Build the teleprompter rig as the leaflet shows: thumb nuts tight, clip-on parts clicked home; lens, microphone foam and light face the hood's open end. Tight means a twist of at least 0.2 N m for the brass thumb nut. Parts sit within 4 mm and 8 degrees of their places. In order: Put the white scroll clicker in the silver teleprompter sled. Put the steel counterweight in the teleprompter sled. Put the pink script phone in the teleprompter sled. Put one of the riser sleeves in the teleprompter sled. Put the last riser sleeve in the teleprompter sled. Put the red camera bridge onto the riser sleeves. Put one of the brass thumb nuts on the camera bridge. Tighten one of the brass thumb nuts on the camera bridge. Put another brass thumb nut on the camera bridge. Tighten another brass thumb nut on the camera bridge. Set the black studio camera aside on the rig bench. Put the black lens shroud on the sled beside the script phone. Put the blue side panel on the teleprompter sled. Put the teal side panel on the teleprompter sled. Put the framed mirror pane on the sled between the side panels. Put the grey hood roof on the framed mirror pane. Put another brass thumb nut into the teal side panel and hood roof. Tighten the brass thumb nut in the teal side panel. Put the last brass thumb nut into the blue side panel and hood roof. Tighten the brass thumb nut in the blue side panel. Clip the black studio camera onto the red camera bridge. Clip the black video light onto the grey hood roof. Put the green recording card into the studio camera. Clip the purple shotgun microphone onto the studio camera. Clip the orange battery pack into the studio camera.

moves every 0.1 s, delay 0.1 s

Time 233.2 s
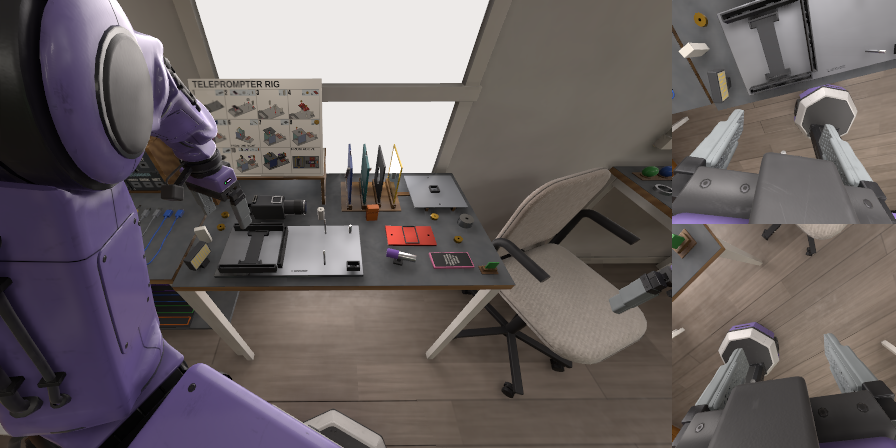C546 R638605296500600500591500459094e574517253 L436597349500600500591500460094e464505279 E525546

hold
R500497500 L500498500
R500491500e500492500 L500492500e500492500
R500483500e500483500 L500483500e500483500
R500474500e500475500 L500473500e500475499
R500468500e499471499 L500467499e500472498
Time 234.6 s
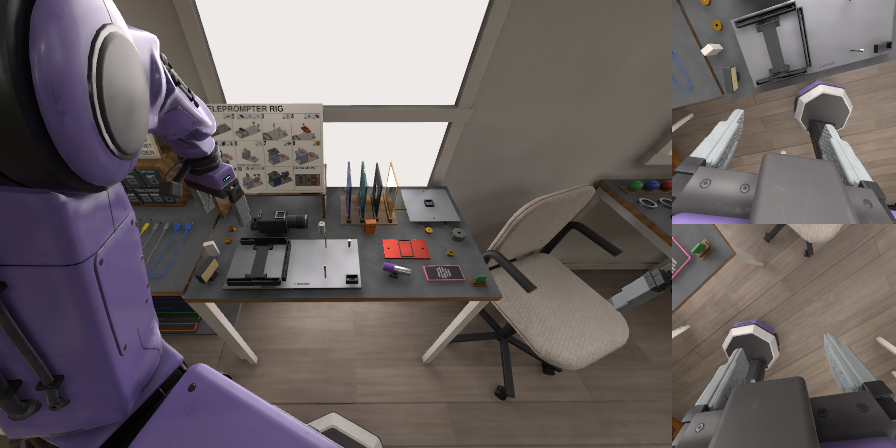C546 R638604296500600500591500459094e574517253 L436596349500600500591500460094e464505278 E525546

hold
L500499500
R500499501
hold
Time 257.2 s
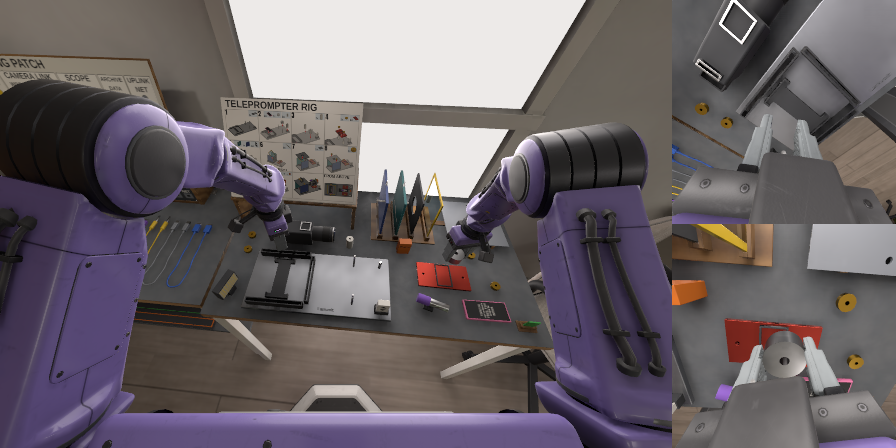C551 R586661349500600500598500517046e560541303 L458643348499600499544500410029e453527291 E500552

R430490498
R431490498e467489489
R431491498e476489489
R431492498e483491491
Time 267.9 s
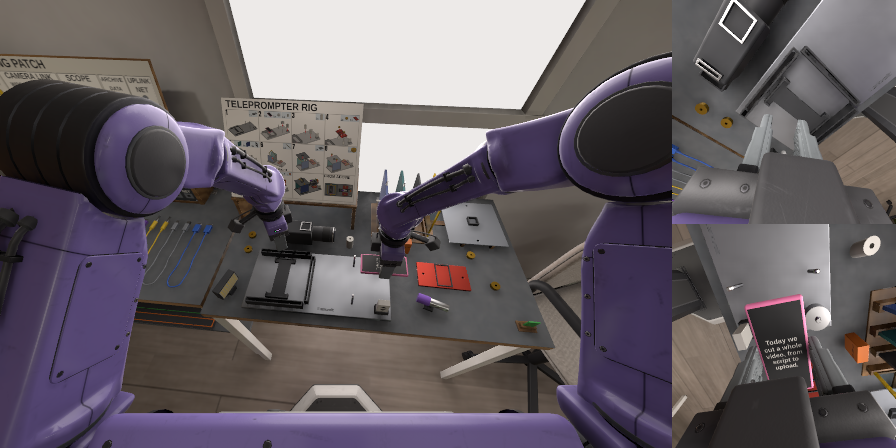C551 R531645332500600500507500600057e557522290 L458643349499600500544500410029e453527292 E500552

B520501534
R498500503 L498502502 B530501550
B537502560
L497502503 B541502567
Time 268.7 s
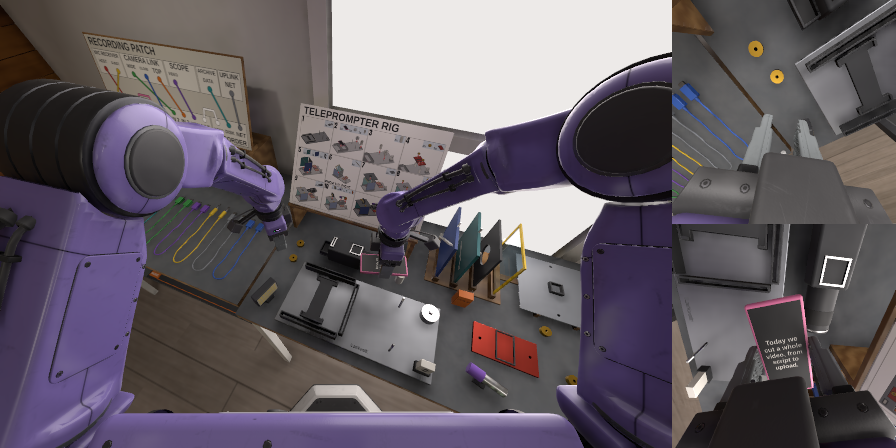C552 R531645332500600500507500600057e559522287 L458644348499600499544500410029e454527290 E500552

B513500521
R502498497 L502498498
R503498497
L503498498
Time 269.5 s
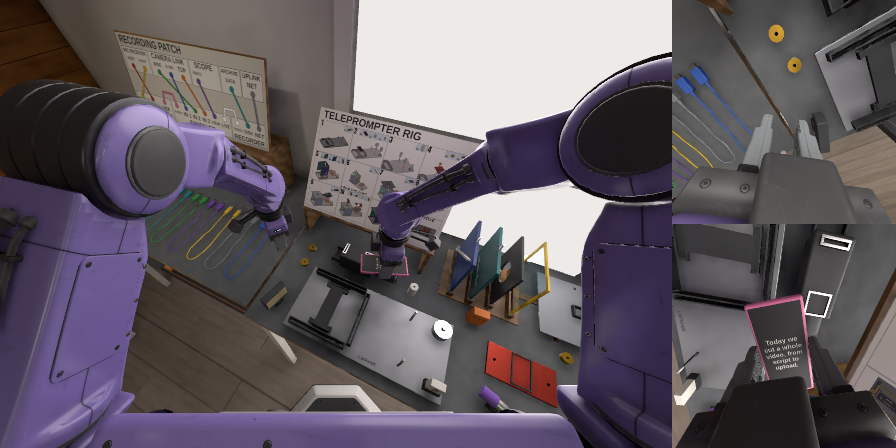C552 R531645332500600500507500600057e557522290 L458644348499600500544500410029e453527291 E500552

hold
hold
Re515504504
Re530509507
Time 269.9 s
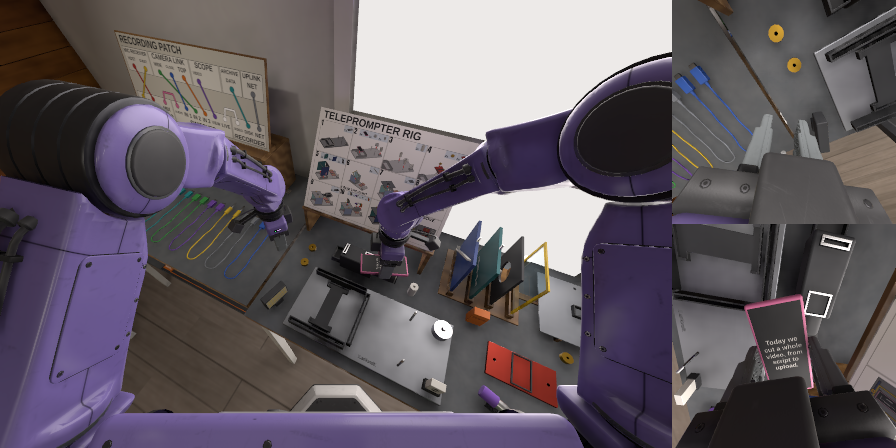C551 R531645332500600500507500600057e557522291 L458643349499600500544500410029e453527292 E500552

Re542514510
Re547519511
Re549524511
Re550529510
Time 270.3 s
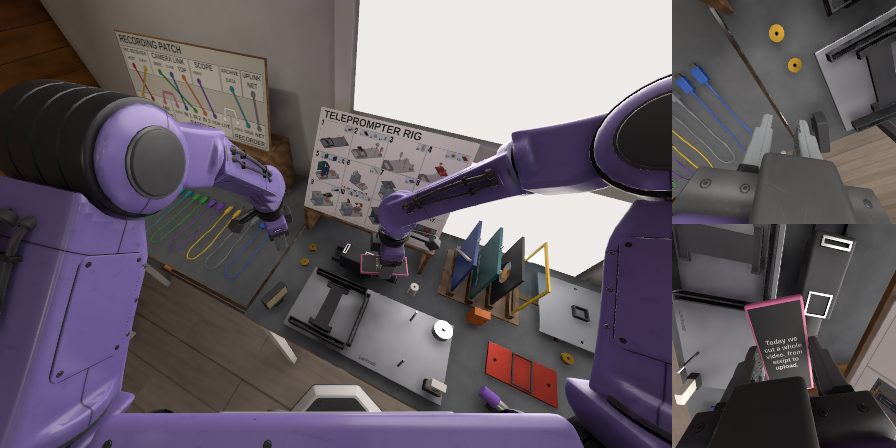C551 R531645332500600500507500600057e568525293 L458643348499600500544500410029e453527292 E500552

Re550535508
Re549539506
R500500500e546545505
Re544549503
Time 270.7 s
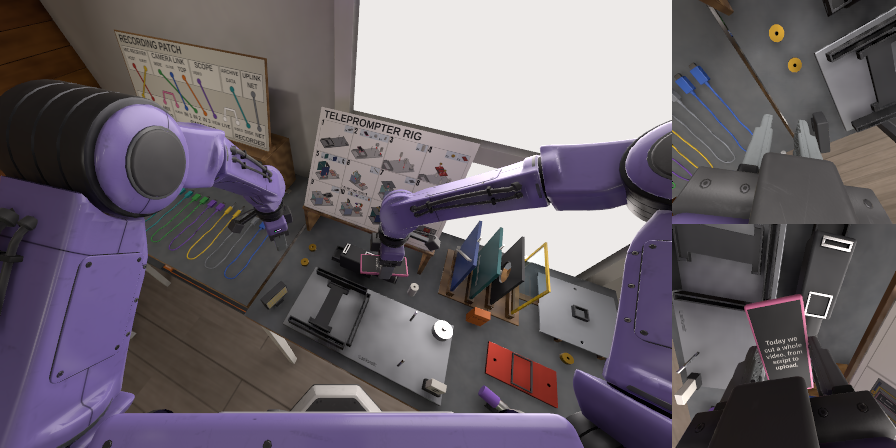C551 R531645332500600500507500600057e584535296 L458643348499600500544500410029e453527292 E500552

Re540552501
R500497500500502500500e530546500
R497491499500506500500e518525498
R492487497500513500500e503506500
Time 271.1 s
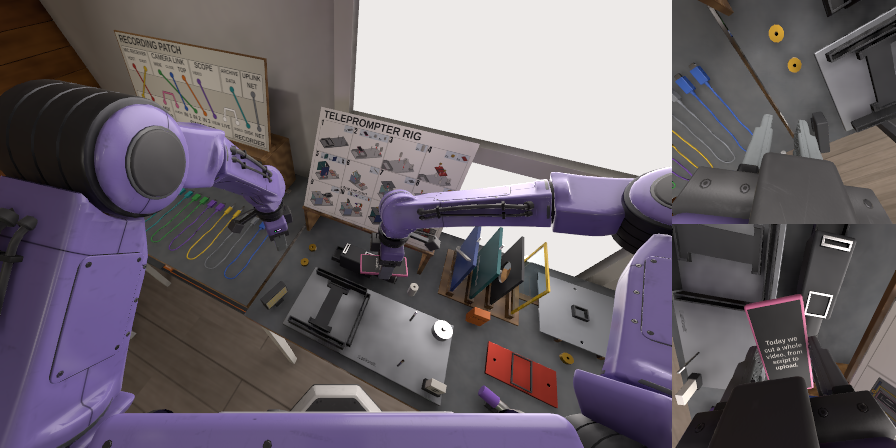C551 R530644332500600500508500600057e597551297 L458643348499600500544500410029e453527292 E500552

R484490493500523500500e491492503
R477497490500533500500e482488507
R473504488500538500500e475488510
R472508488500540500500e472489511
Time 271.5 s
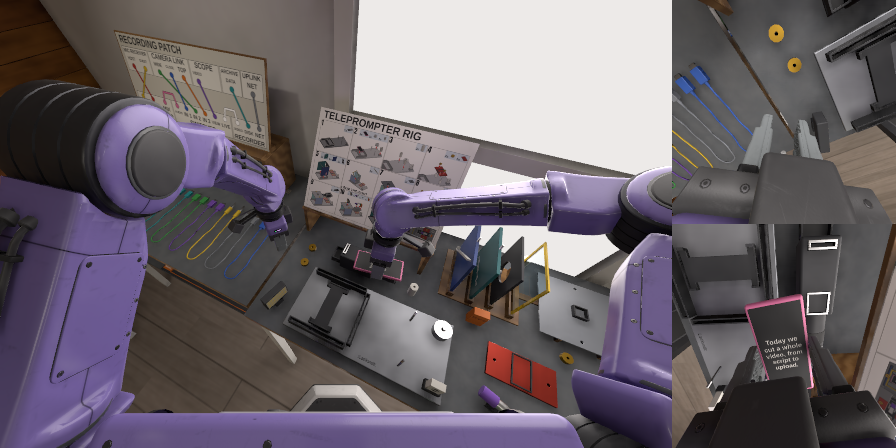C551 R526642330500600500534500594057e596552298 L458643349499600500544500410029e453527292 E500552

R473511487500541500500e470491511
R473513487500541500500e468493511
R472514487500541500500e467493510
R472515488500541500500e466494509
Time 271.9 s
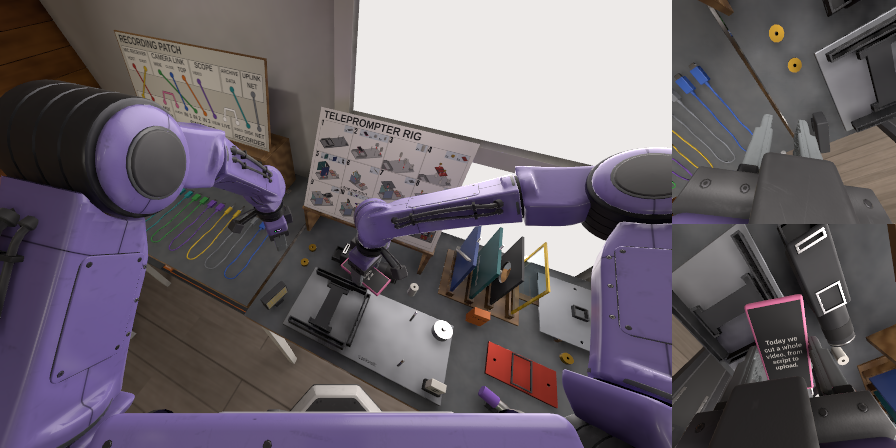C551 R517646325500600500572500569057e586549301 L458644348499600500544500410029e453527292 E500552

R472515488500541501500e465495508
R473516488500542501500e463496507
R473517487500542501500e463496506
R473518487500541500500e461498505
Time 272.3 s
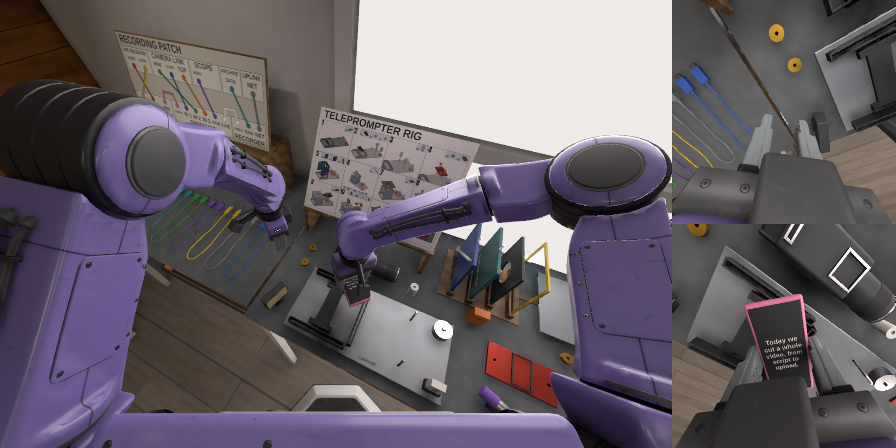C551 R508651321500600500595500530057e575547304 L458643348499600500544500410029e453527292 E500552

R473520487500541500500e459500504
R472523487500541500500e458503503
R473528488500541500500e456507502
R476532489500535500500e458511501
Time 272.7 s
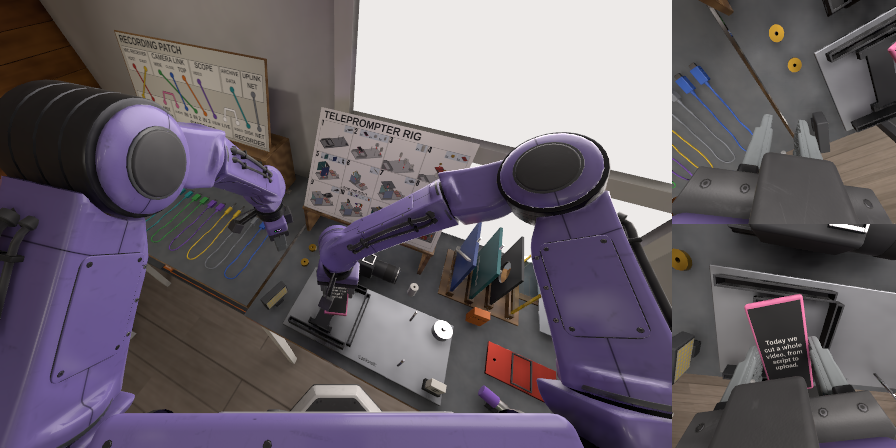C551 R499658317501600500599499484057e562547306 L458644349499600500544500410029e453527292 E500552

R485534493500524500500e468516502
R492530496e481518503
R498520499501504501500e491512502
hold
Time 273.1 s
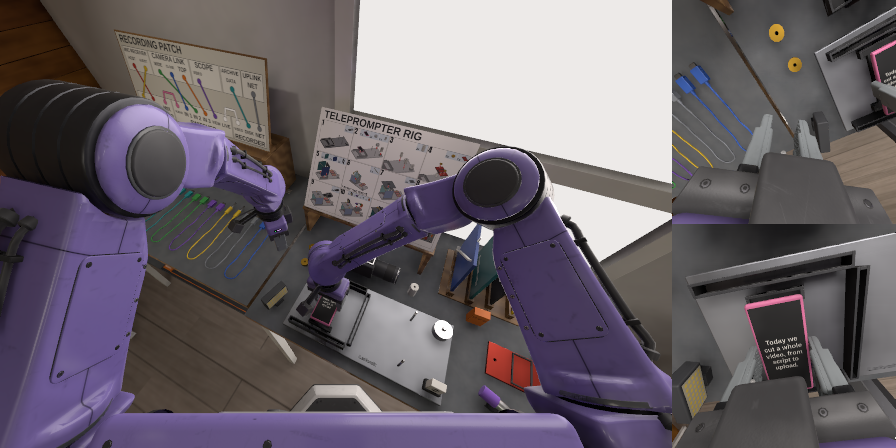C551 R494669315501600499591499458057e551551306 L458643349499600500544500410029e453527292 E500552

hold
hold
hold
R500502499
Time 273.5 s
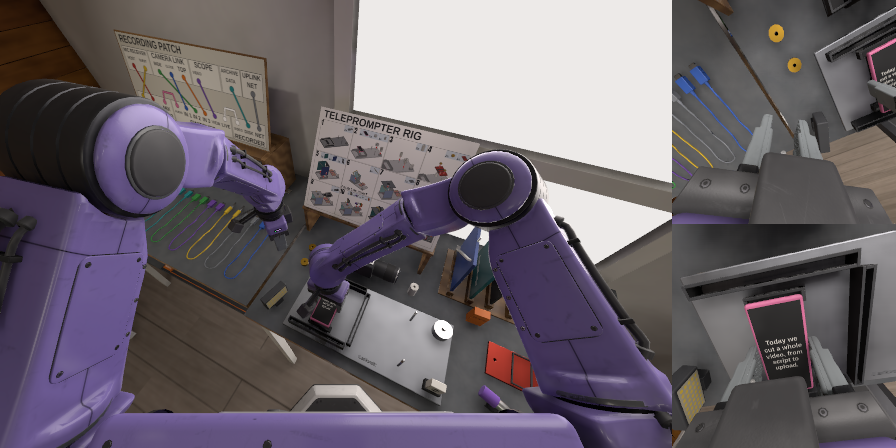C551 R494670315500600500591500458057e549552306 L458643349499600500544500410029e453527292 E500552

R500505499
R501507499
R500507500
R500507500
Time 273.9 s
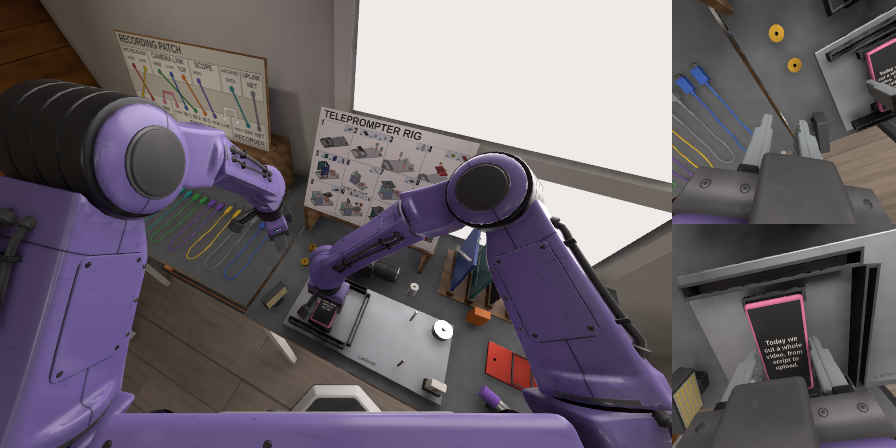C551 R494671315500600500591500458057e549553306 L458643348499600500544500410029e453527292 E500552

R500506499
hold
hold
hold
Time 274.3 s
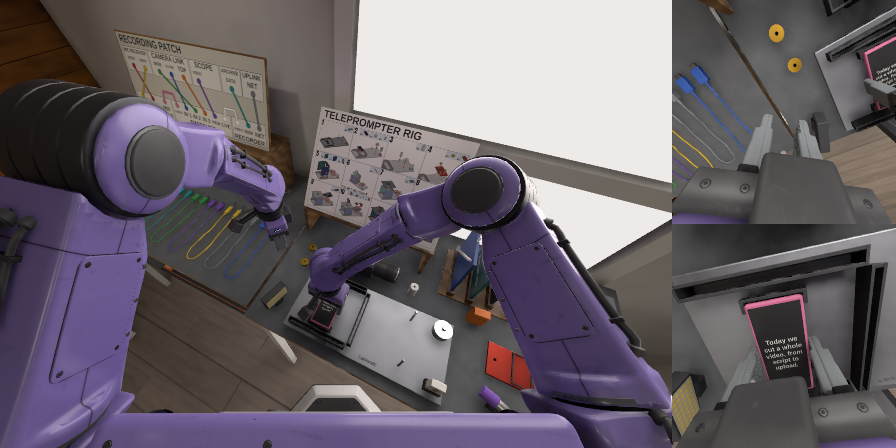C551 R494673315500600500591500458057e548554307 L458643348499600500544500410029e453527292 E500552

R500500500
hold
hold
R500500500
R500501500500500500514
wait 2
